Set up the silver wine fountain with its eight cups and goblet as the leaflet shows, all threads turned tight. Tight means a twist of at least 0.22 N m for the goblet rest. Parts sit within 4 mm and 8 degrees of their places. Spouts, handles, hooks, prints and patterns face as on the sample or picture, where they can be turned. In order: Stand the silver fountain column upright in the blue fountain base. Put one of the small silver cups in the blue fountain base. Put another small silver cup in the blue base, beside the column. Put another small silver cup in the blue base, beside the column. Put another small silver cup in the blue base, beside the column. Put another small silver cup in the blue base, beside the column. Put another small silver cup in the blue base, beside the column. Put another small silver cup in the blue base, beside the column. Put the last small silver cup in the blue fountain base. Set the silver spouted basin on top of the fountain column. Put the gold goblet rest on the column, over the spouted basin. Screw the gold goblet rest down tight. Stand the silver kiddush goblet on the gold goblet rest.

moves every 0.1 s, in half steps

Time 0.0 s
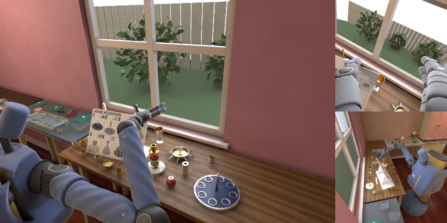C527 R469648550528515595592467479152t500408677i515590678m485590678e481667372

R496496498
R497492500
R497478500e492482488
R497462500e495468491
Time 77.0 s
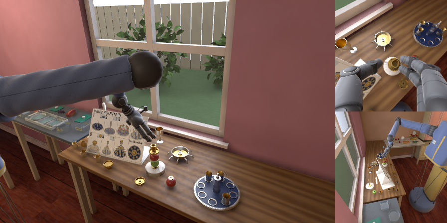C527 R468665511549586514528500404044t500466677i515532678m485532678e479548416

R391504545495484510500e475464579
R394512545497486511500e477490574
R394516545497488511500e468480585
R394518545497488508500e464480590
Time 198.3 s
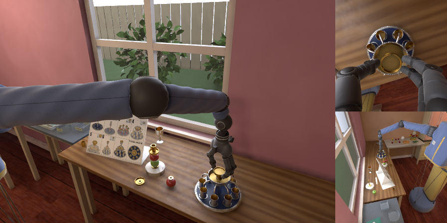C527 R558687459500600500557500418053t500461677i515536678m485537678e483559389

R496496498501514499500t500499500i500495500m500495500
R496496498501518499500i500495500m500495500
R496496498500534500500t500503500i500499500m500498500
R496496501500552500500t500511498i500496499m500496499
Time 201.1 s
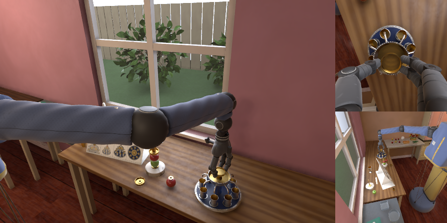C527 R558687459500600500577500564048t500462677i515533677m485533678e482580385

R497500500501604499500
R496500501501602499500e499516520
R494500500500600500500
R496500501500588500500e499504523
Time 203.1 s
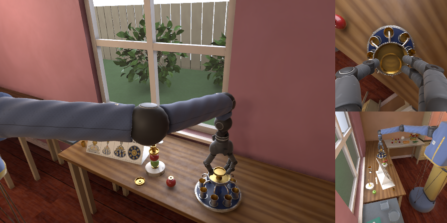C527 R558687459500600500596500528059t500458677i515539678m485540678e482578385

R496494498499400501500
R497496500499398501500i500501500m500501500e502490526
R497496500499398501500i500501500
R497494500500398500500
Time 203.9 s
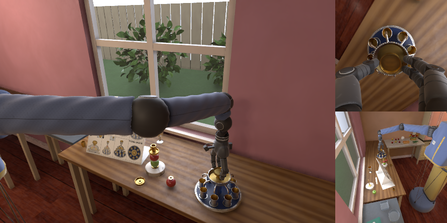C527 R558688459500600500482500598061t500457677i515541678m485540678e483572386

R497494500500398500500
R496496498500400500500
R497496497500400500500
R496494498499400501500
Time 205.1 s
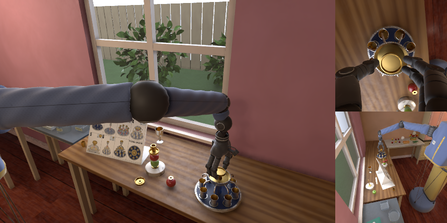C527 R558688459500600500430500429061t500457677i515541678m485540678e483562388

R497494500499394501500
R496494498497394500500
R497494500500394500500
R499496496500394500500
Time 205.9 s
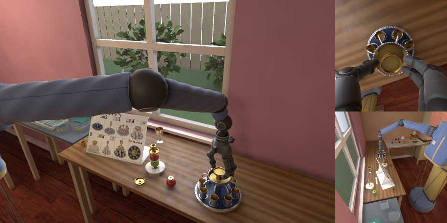C527 R558688459500600500558500419061t500457677i515541678m485540678e482555391

R497496497500474500500
R496496498500490500500
Re501516513
hold
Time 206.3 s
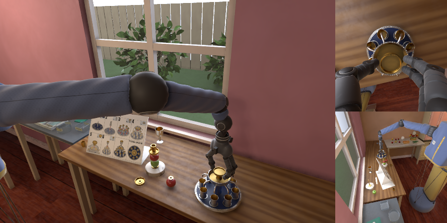C527 R558688459500600500564500423061t500457677i515541678m485540678e483557390

R497496500
hold
R496496498500502500500t500505500i500495500m500495500
R496496498500506500500
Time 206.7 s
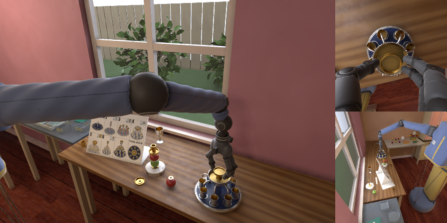C527 R558688459500600500563500423057t500459677i515539678m485539678e483557390

R496496498500508500500t500505500m500495500e501522510
R496496498500510500500t500499500i500495500m500495500e501528507
R497496497500512500500t500499500i500495500m500495500e501524510
R499496499500516500500t500501500i500501500m500499500
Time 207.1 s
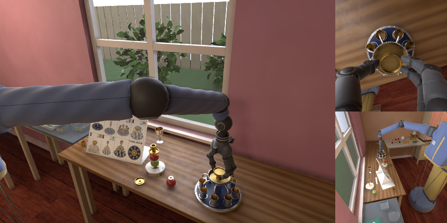C527 R558688459500600500558500419053t500459677i515534678m485535678e483560389

R496496501500526500500t500508498i500498499m500497499
R494496500500542500500t500514497i500493498m500494498
R497496500501564499500t500517496i500489497m500489497
R496496498501586499500t500515497
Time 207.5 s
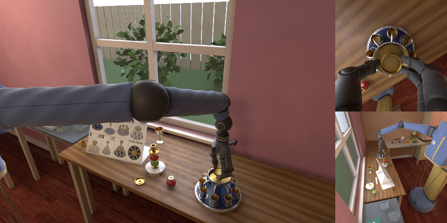C527 R558688459500600500524500403049t500463676i515534677m485534678e483562389

R496496498501596499500t500515497i500489498m500488498
R496496501501594499500e503520511
R494496500501590499500
R496496501501594499500
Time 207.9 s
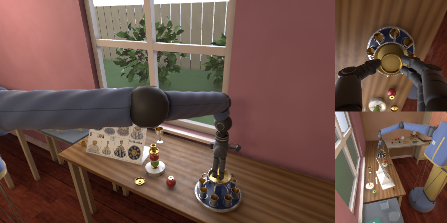C527 R558688459500600500457500410049t500463676i515534678m485534678e483565387

R496496501501600499500e501520513
R496496501501602499500
R496498501501604499500
R496498501501604499500
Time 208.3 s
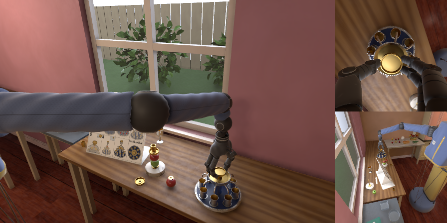C527 R558688459500600500407500463049t500463676i515534678m485534678e483568386

R496496501501604499500
R496498501501604499500e501518516
R496498501501604499500
R496498504501602499500
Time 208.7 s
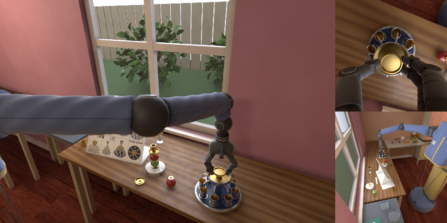C527 R558688459500600500407500536049t500463677i515534678m485534678e483571386

R496498504500602497500
R497498503500604497500
R497498503501604499500
R497498503501604499500
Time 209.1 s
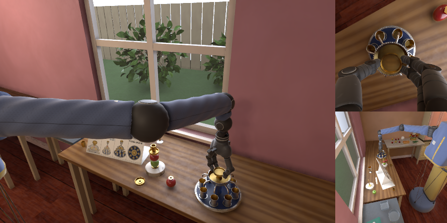C527 R558688459500600500456500590049t500462677i515533678m485534678e483575385

R497498503500604497500e497516514
R497498503500604497500
R497498503501602499500
R496500501501602499500
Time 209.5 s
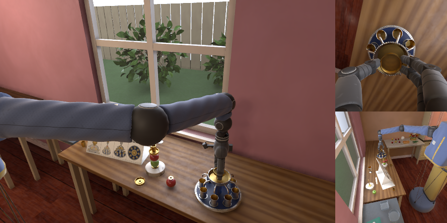C527 R558688459500600500529500596049t500462677i515533678m485533678e482578385

R497500500501604499500
R497498500501604499500e501514518
R496500501500604500500
R496500501500604500500
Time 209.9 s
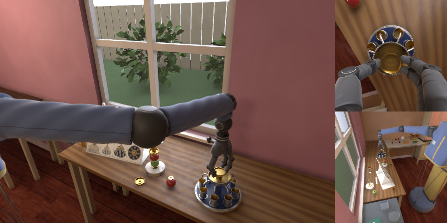C527 R558688459500600500587500550048t500462677i515533678m485533678e482580385

R496500501501602499500
R494500500500598497500
R494500500500586497500
R494500500500568500500e498508516
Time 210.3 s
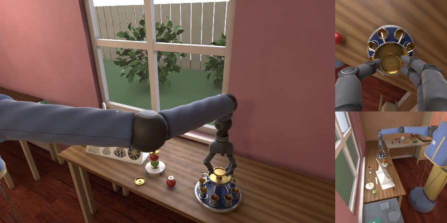C527 R558688459500600499599500486048t500463677i515533678m485534678e482583385

R494500500500544500500
R496498501500522500500
R494500500501508499500
R494500500
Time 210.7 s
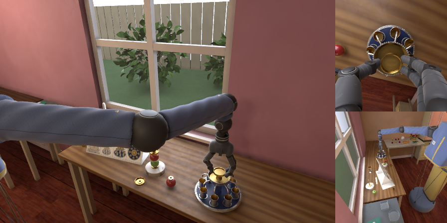C527 R558688459501600500595499470048t500463676i515534678m485534678e482583385

R496500498500500500500
hold
hold
R494500500500494500500t500513497i500491498m500489497
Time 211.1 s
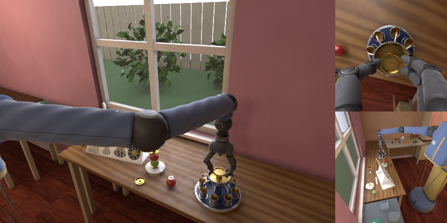C527 R558688459500600499595500470048t500463676i515534678m485534678e482583385

R494500500500490500500t500506499i500496499m500495499
R494500500500488500500t500499500i500501500m500501500
R497498500500486500500t500498500i500501500m500502500
R497498500500472500500t500497500i500502500m500502500
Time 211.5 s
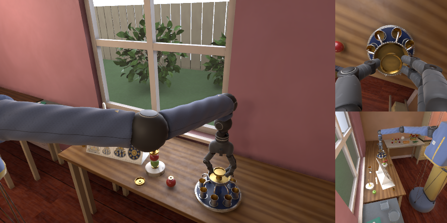C527 R558688459500600500598500479053t500461677i515536678m485536678e482583385

R497498500500454500500t500496500i500503500m500504500e501488516
R496496498500430500500t500496500i500505500m500506500
R496494498499410501500m500504500
R496496498499398501500t500499500e501490521
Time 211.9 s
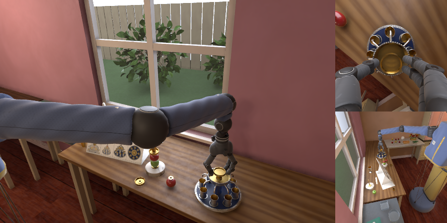C527 R558688459500600499595500532061t500457677i515540678m485541678e482580385

R499494501499396501500
R497494500500396500500t500501500
R496496501500396500500
R496498498499398501500e501490521
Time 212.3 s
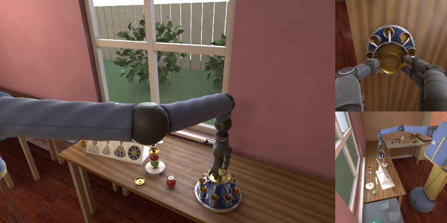C527 R558688459501600500547500588061t500457677i515540678m485541678e482577385

R497496500499398501500
R497494500499396501500
R496496498499396501500
R497494500500398500500
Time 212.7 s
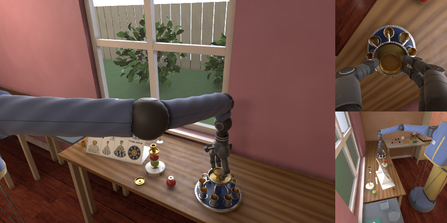C527 R558688459500600499474501597061t500458677i515540678m485541678e483574386

R496496498500398500500
R496496498499398501500e499490520
R496496501499396501500
R497494500499396501500
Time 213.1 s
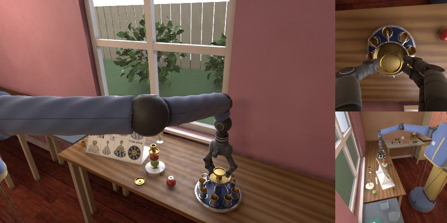C527 R558688459500600500415500553061t500458677i515540678m485541678e483571386

R496492498500396500500e502484517
R496496498500398500500
R497496497500398500500
R494498497499398501500
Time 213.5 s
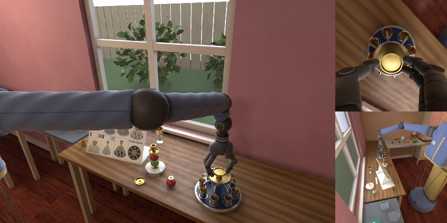C527 R558688459500600500402500482061t500458677i515540678m485541678e483567387

R496496498499404501500
R497494500500410500500
R496496498500408500500
R494496497499404499500
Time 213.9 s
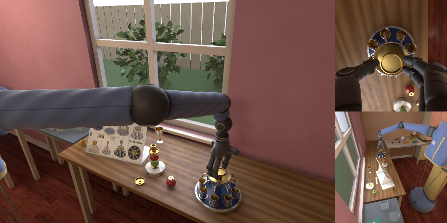C527 R558689459500600500429500430061t500458677i515540678m485541678e483564388

R496494498499400499500
R499494499499398501500
R499494499499396501500
R496496498499396501500
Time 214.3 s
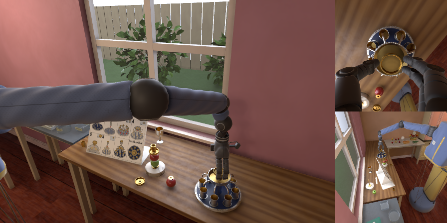C527 R558689459500600500504500400061t500458677i515540678m485541678e483561389

R496496498499404501500
R496496498500422500500e500504517
R497496497500446500500e501516510
R497496497500470500500
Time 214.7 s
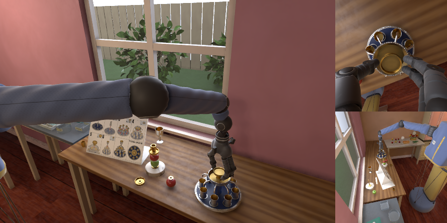C527 R558688459500600500552500415061t500458677i515540678m485541678e483559389

R496498498500488500500
hold
R496496498500500500500
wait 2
R497494500500504500500t500505500i500495500m500495500
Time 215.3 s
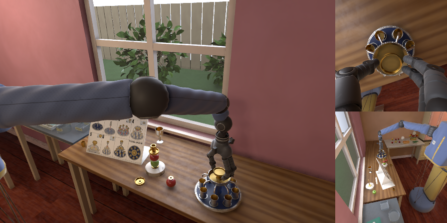C527 R558689459500600500555500416061t500458677i515540678m485541678e483560389

R497494500500508500500
R496496498500510500500t500505500m500495500
R497496497500512500500t500499500i500495500m500494500
R497496497500514500500t500499500i500495500m500494500
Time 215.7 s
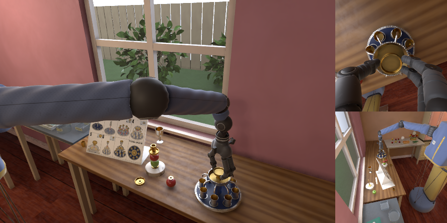C527 R558688459500600500548500412052t500460677i515535678m485535678e483560390

R496496498499520499500i500501500m500499500
R494496500500536497500t500508499i500498500m500497499
R496496501501556499500t500515497i500493499m500493498
R497498500501576499500t500519495i500488497m500487496
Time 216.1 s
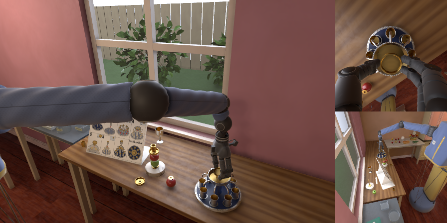C527 R558688459500600500525500403050t500462677i515534678m485534678e483562388

R497498500501592499500i500488497
R494498500501602499500t500518496i500487497m500486497
R494498500501604499500t500517496
R494498500501602499500
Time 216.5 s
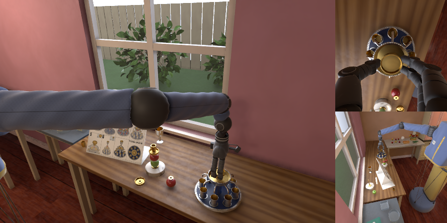C527 R558688459501600500448500414048t500463676i515534678m485534678e483566387

R496498501501602499500
R496498501503602500500e502522514
R496498501501602499500
R496498501501602499500
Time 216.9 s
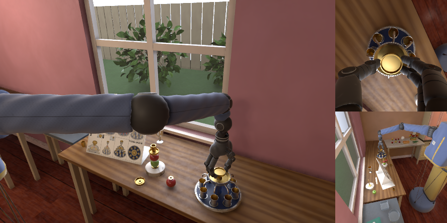C527 R558688459500600499404500472048t500463676i515534678m485534678e483570386

R496500501501602499500
R496498501501604499500
R496500501501604499500e498520513
R496500504501602499500
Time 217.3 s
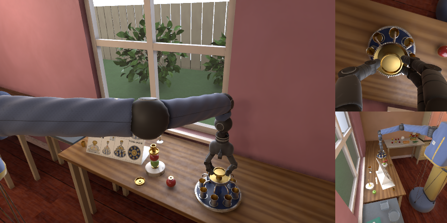C527 R558688459500600500410500545048t500463676i515534678m485534678e483573386

R497500503500602497500
R497500503500602497500
R497500503501602499500
R497500503501602499500e498516516
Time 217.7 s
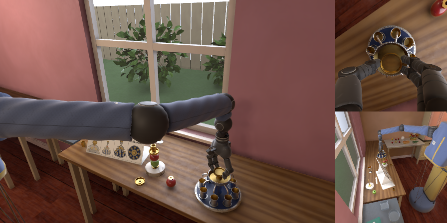C527 R558688459500600500464500593048t500462677i515533678m485533678e483577385

R496500501500602497500
R497500503500602497500
R496500501501602499500
R496500501501604499500
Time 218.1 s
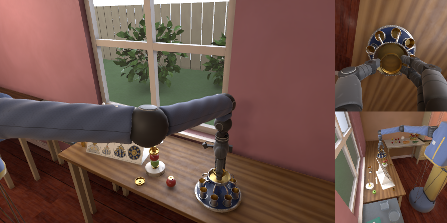C527 R558688459500600500536500593048t500462677i515533677m485534678e482579385

R496502501501604499500
R496502501500604500500e497514520
R496500501500604500500
R497498500500592497500e500504514
